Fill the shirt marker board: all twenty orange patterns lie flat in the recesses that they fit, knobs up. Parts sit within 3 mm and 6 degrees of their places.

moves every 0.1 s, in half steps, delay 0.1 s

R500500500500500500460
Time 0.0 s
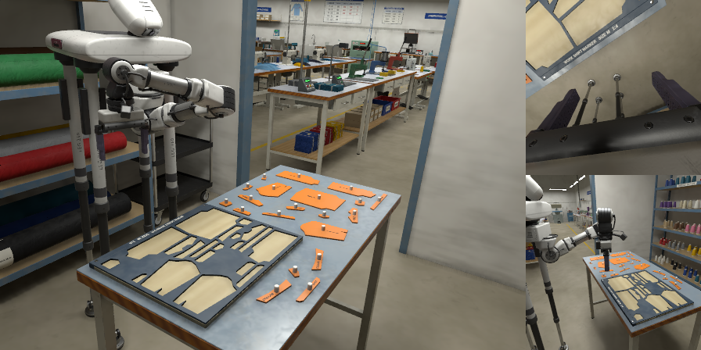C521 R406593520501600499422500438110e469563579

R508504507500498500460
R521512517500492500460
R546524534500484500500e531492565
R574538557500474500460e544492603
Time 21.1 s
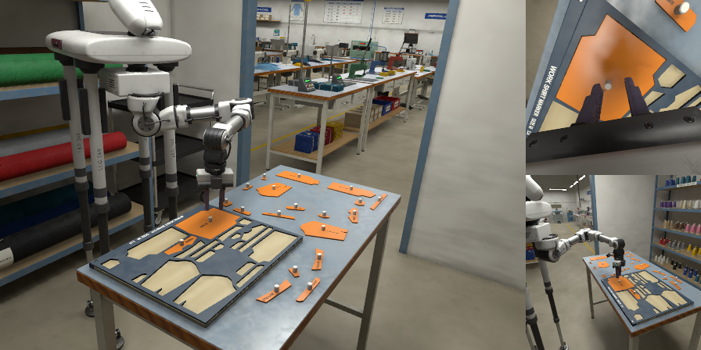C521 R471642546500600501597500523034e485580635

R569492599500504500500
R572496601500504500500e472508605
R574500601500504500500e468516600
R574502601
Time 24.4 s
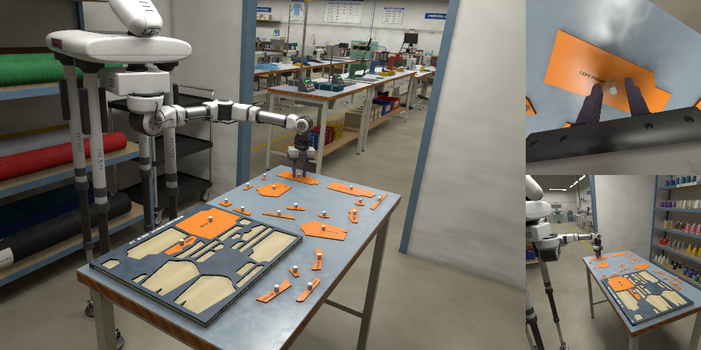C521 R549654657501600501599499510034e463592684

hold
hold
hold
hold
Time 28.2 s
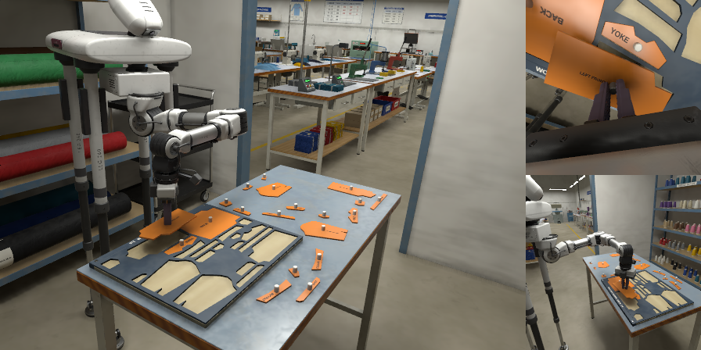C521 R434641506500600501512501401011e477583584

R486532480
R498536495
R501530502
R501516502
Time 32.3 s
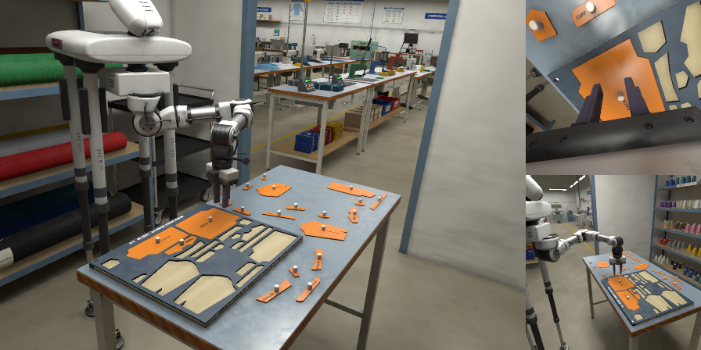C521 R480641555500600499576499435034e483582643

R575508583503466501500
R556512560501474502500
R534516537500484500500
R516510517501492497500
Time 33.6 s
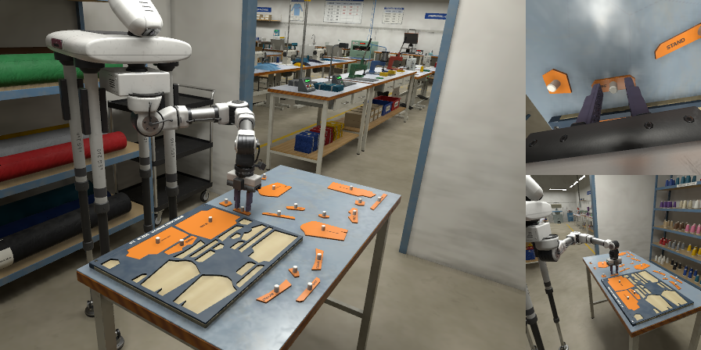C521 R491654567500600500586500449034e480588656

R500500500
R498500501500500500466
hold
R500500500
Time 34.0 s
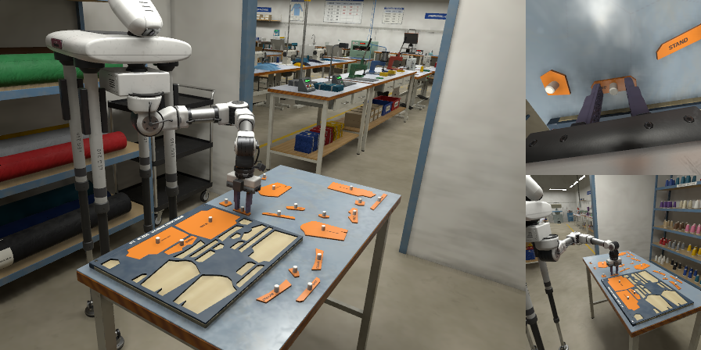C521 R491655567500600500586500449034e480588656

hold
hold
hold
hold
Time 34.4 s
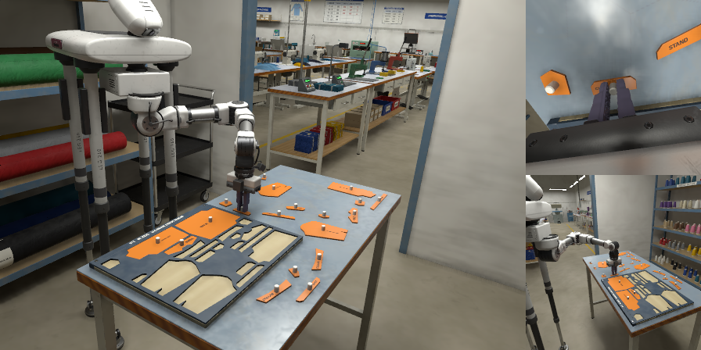C521 R491655567500600500586500449011e480588656

hold
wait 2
R500470500
R501442497500502500500
R498438486500508500500e502476490
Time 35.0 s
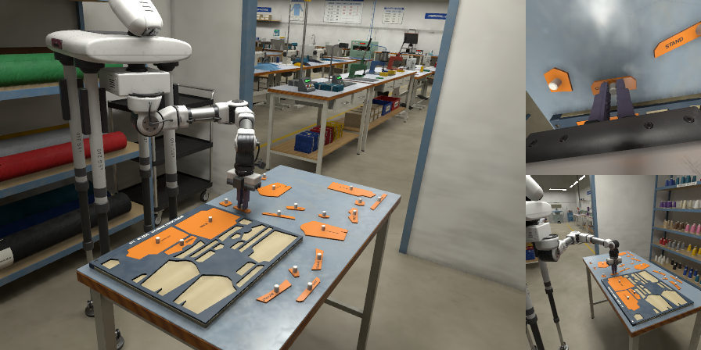C521 R491648567501600500586499448010e480585656

R492448468500518500500e509482467
R482462436502534499500e520486436
R472476409502550499500
R469488393500560500500
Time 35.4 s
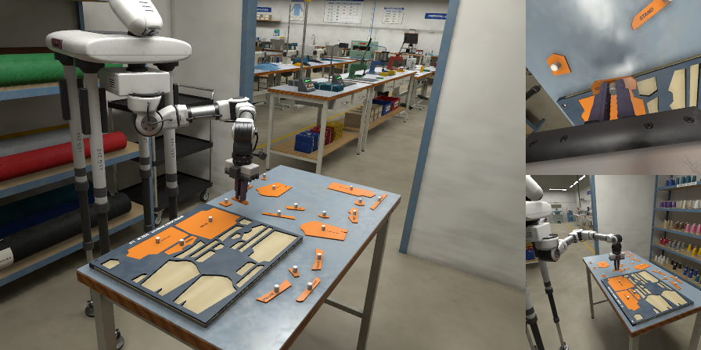C521 R487639554501600501570500429010e483582643

R470494389498562501500
R468498389498560501500
R468500389500560500500
R468502389500562500500
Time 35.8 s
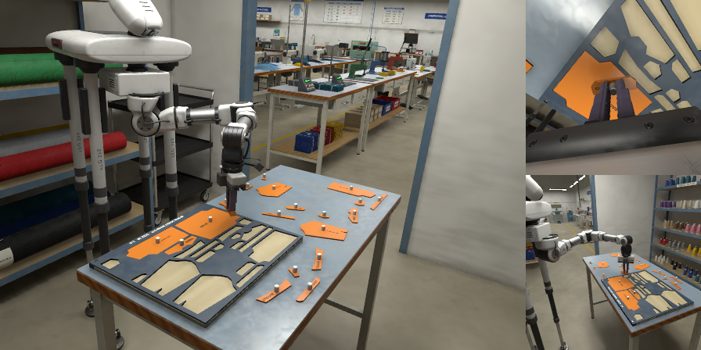C521 R480638529500600501531501405010e486583619

R468502389497562499500
R468504389497562499500
R469508391498560501500
R469512393500560500500
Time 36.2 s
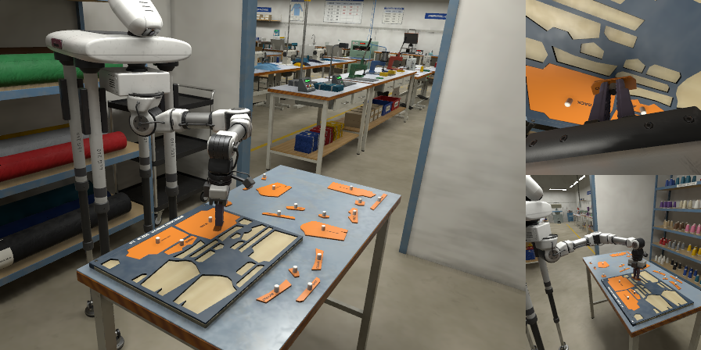C521 R473639505500600500485500401010e481585594

R473514400499556498500
R480518426497542499500
R488524455498524501500
R495532480500510500500
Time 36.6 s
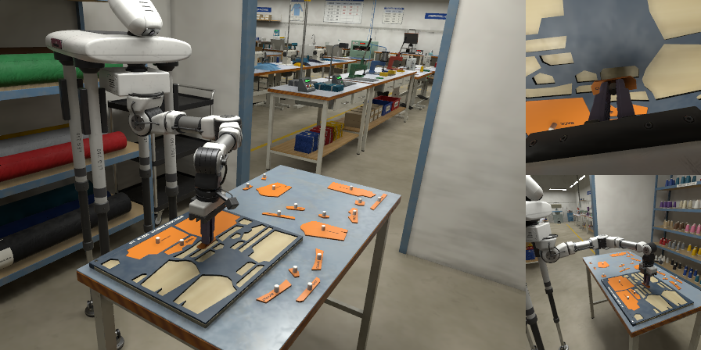C521 R468643488500600500454500411010e474587578

R498538495
R500530500
R503516501498500501500
R501508502
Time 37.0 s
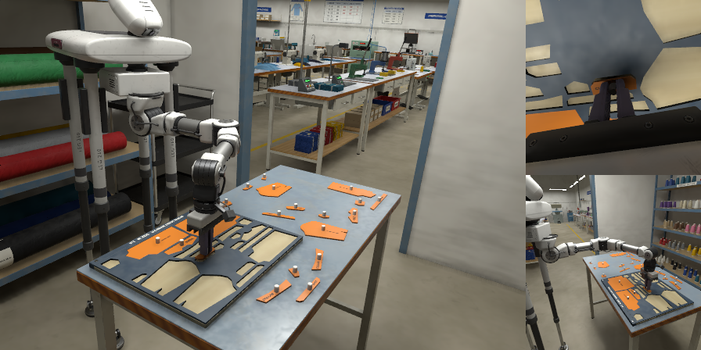C521 R468649487500600500453500412010e474590577

hold
R500500500
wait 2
R499500498
R499502498
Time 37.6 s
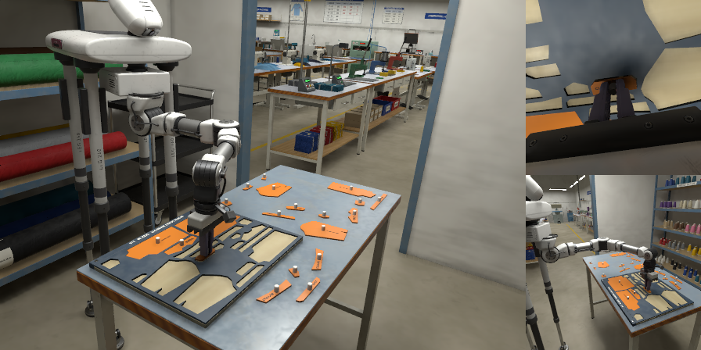C521 R468649487500600500453500412010e474590578

R499508498
R500512500
hold
R500502500
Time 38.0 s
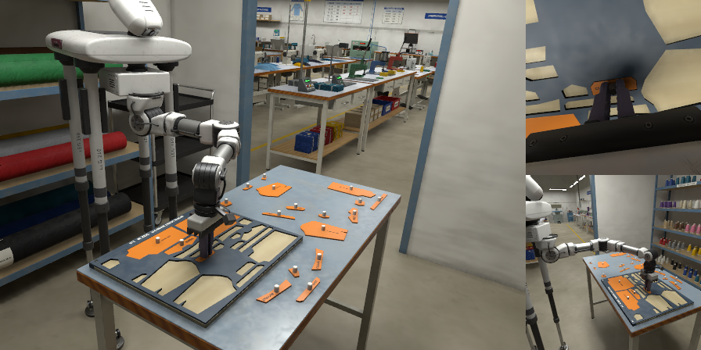C521 R468651487500600500453500412010e474591577

hold
hold
R500502500500500500523
hold
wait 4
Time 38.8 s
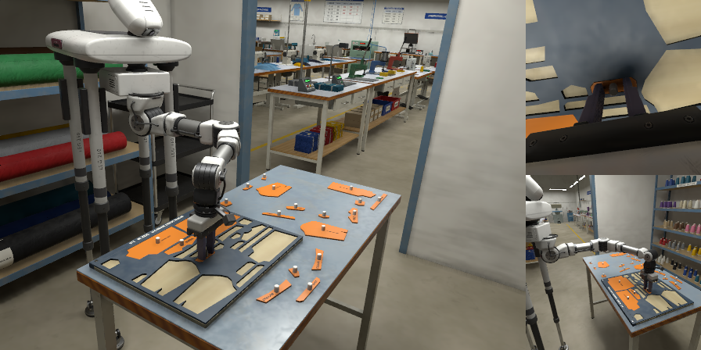C521 R468651487500600500453500412034e474591577

hold
hold
R500474500
R503452501
R510454513500492500500
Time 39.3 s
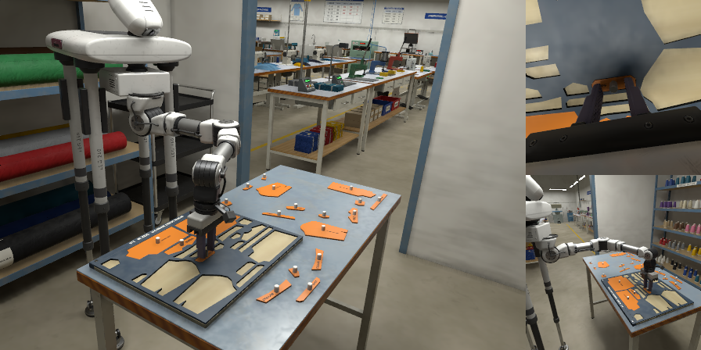C521 R468646487500600500453500412033e474589578

R523470531500482500500
R545482561500466500500
R563486586500450500500
R573492599500442500500
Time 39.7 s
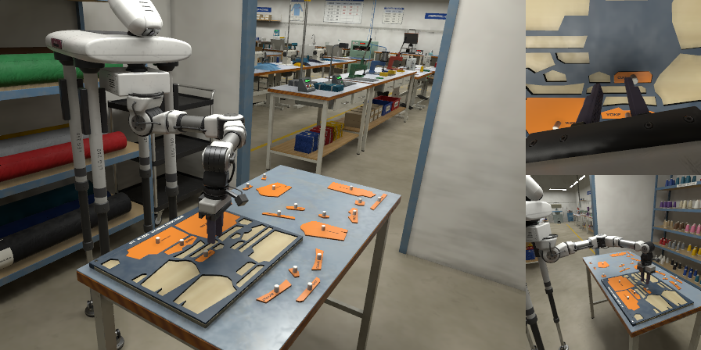C521 R477641500500600500476500403033e480586590

R576496602502440499500
R577498603503440501500e524502597
R575500604501440502500
R575500604500440500500
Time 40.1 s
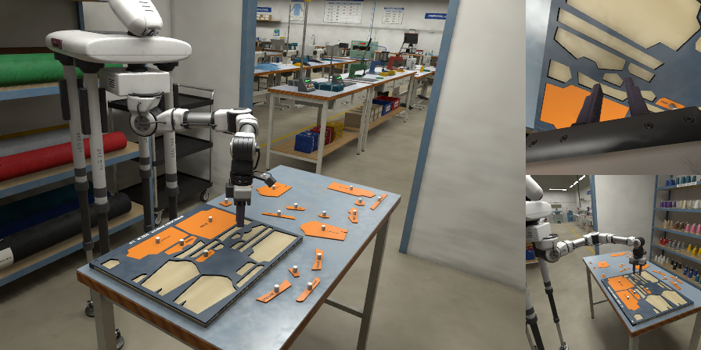C521 R494641522500600500522500402033e485585612

R577500603502440499500
R577502603502440499500
R576504602500440500500
R574504601500440500500
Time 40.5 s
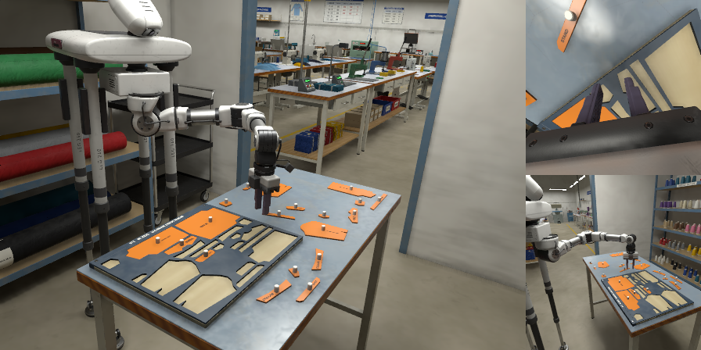C521 R510641545500600500563500422033e485585632

R569508594501444502500
R552512571503460501500
R530516543502476499500
R513510520
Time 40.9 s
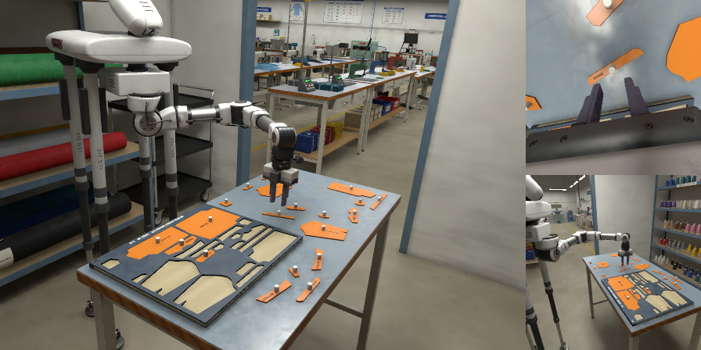C521 R522643561500600500584500446033e484585643

R504504505500498500500
hold
hold
R500526500499498498500
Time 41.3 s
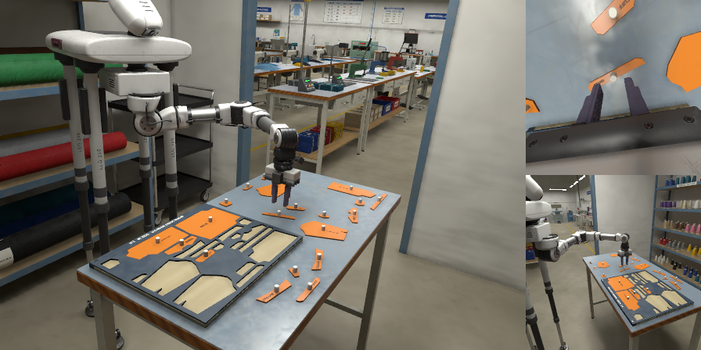C521 R522644562500600500585500447033e484586643

R500552500
R498550501
R498534501
R500516500
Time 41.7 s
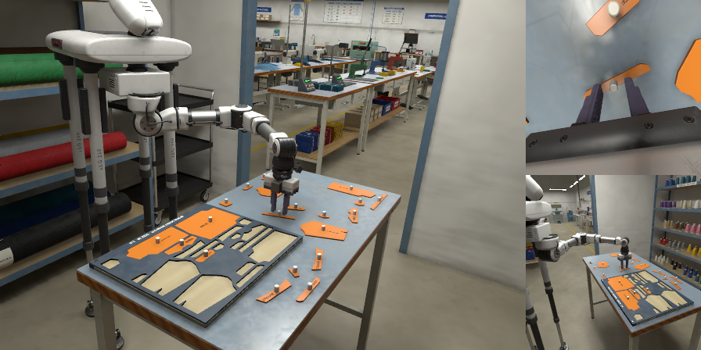C521 R522654562500600500585499448033e484590644

hold
hold
R500500500500500500466
hold
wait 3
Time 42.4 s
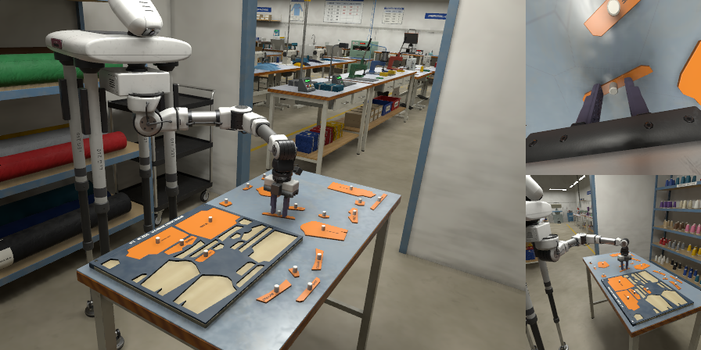C521 R522654562500600500585499448027e484591644

hold
hold
hold
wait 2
R500470500
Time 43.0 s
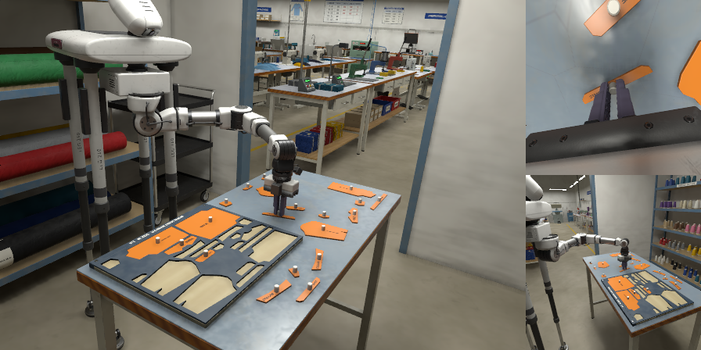C521 R522654562500600500585499448011e484591644

R499442498500502500500
R491438489500510500500
R477450473500522500500
R455464448502542499500
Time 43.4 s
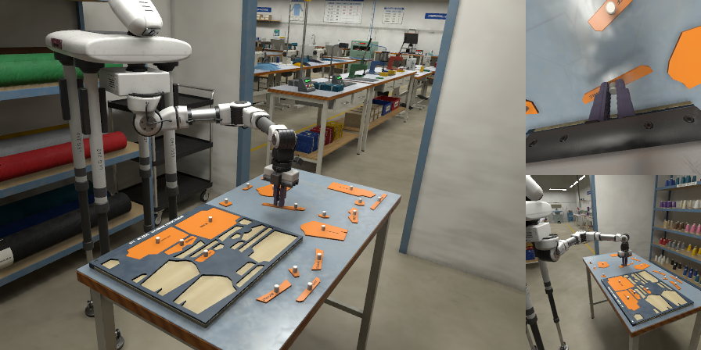C521 R520642559501600499581499441011e484585642

R436476426500562500500
R424486414500572500500e510504439
R422494410500574500500
R422500410500576500500
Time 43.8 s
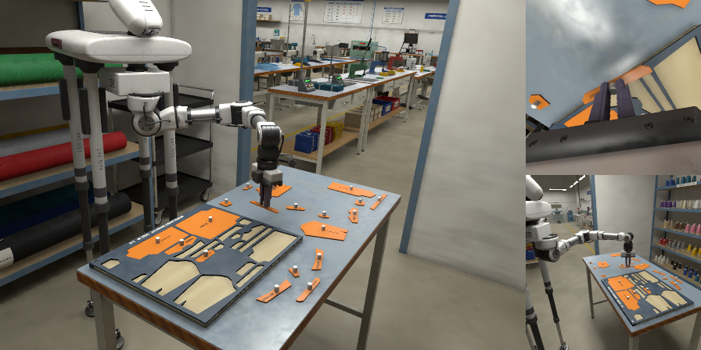C521 R505639541501600500541500409011e486584629

R420500411501576502500
R420500411501574502500
R422500410498574501500
R422502410498576501500
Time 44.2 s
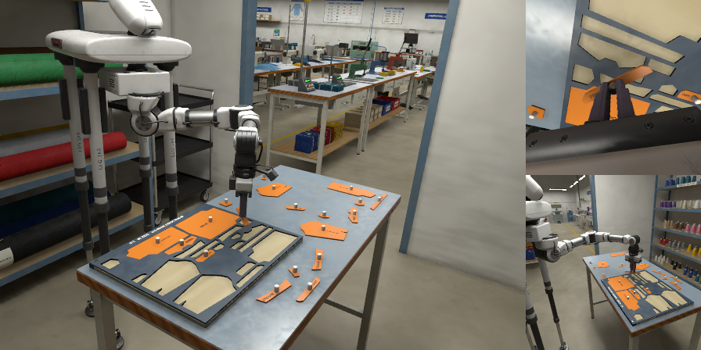C521 R487639521500600500485500401011e485584611

R422506410498576501500
R423508412498574501500
R428510418500568500500
R447516441499550498500
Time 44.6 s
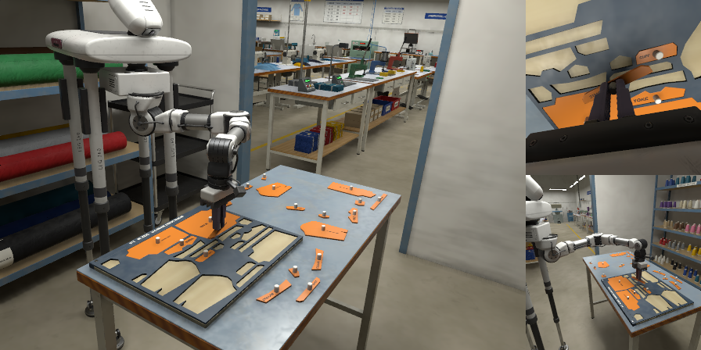C521 R471640502500600501435500424011e480586592

R467524465497530499500
R486532484498514501500
R498538495
R499530498
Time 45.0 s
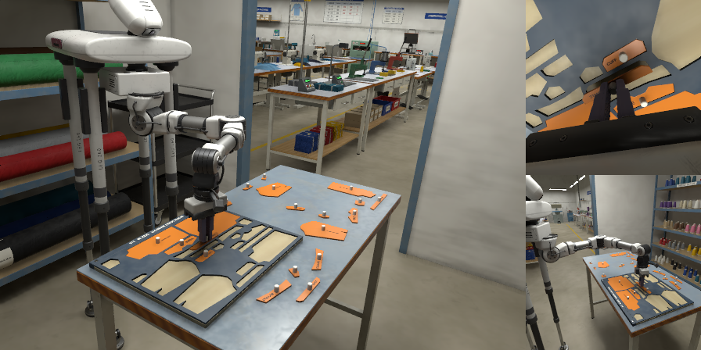C521 R466647497500600500425500434011e479589587

R498516501500500500500
R499506503
R501502502
hold
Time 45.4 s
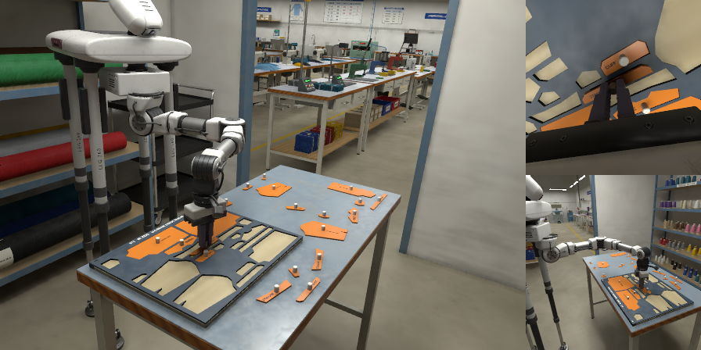C521 R466649497500600500425500434011e479590587

hold
R499502498
R499504498500502500500
R499508498
R500512500
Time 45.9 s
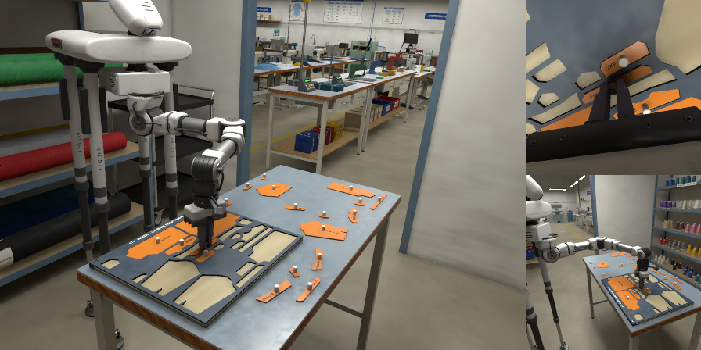C521 R466650497500600500424500435011e479591587

hold
hold
R500502500500500500523
hold
hold
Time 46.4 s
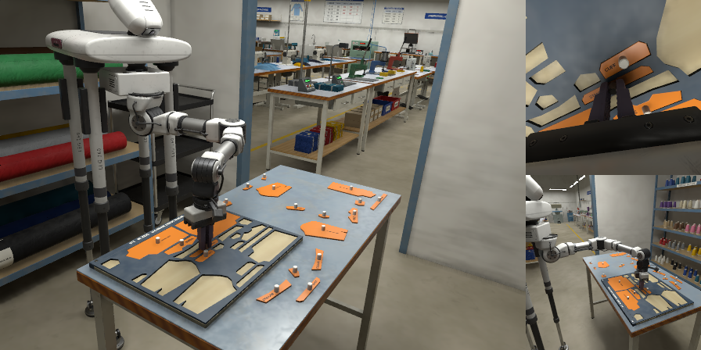C521 R466651497500600500424500435011e479591587

hold
hold
hold
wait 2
R500474500
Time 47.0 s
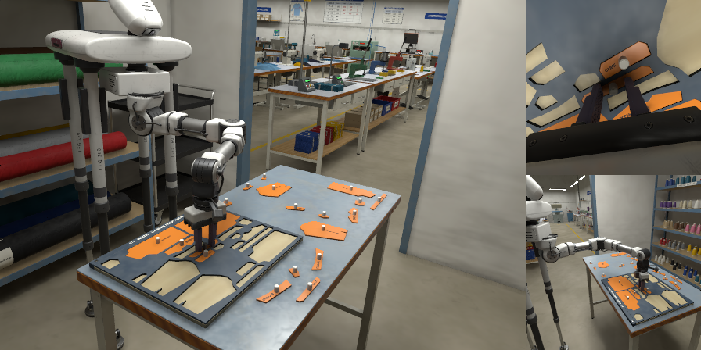C521 R466651497500600500424500435034e479591587

R501452502500498500500
R503452516500494500500
R503470536500486500500
R508480567500474500500
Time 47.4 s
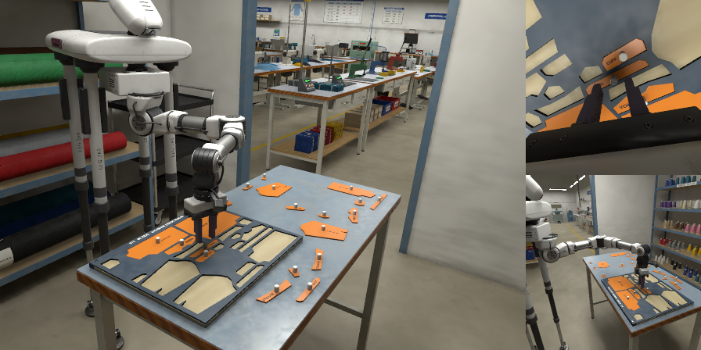C521 R466643500500600500427500432034e480587591

R510486596500464500500
R513492612501458502500e527500609
R514496619501454502500e520500618
R512498620501454502500e512500620
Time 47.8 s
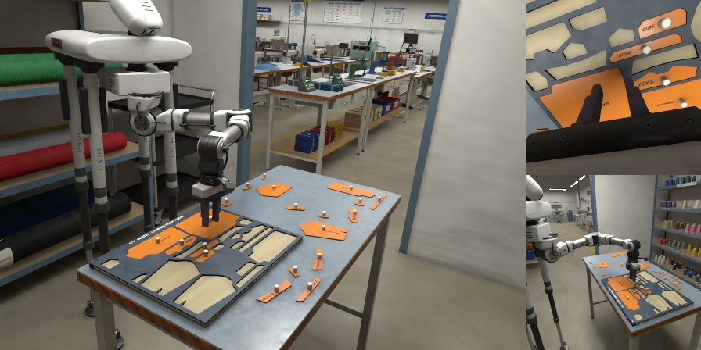C521 R469641521500600500448500415034e485586613

R512498620501454502500
R512500620503454501500
R512500620503454501500
R512500620500454500500
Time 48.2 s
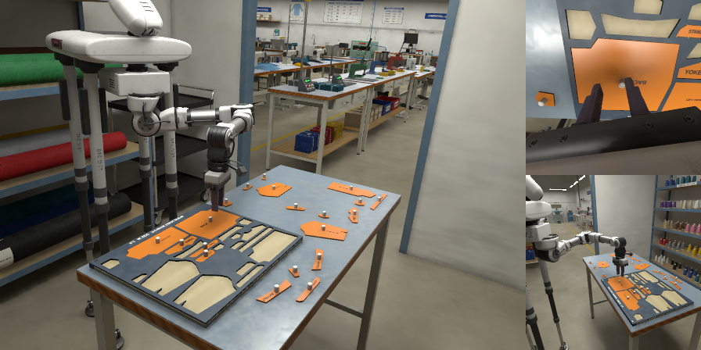C521 R471641547500600500480500402034e484585640

R514502619500454500500
R513504617501456502500
R512508609503458501500
R508512582503468501500
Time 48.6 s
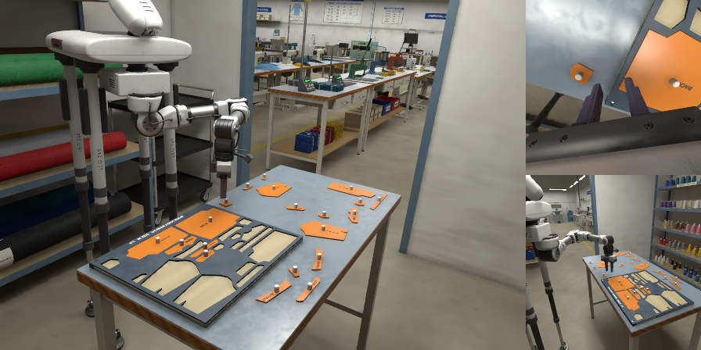C521 R474641572500600499514499401034e475585666

R505514550501482502500
R504510523500492500500
hold
hold
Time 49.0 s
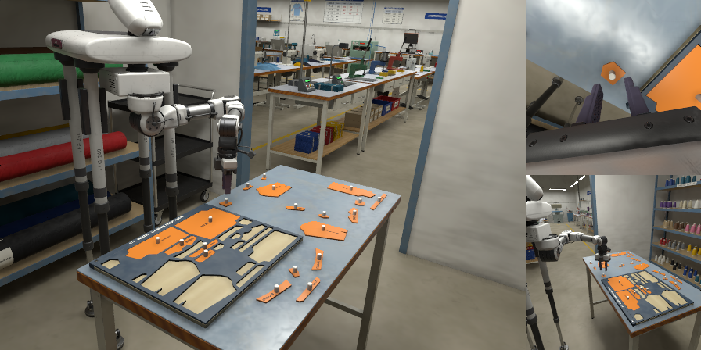C521 R475644582500600499526499403034e471586673

hold
R502532499
R503560501502500499500
R500554500
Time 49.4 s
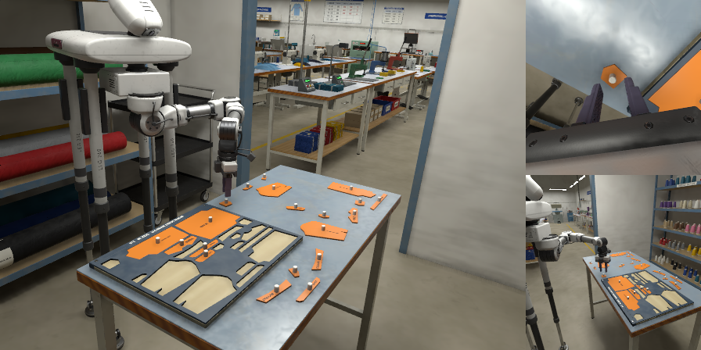C521 R476650582500600500526500403034e472589672

R500534500
R498516501500500500500
hold
R500500500
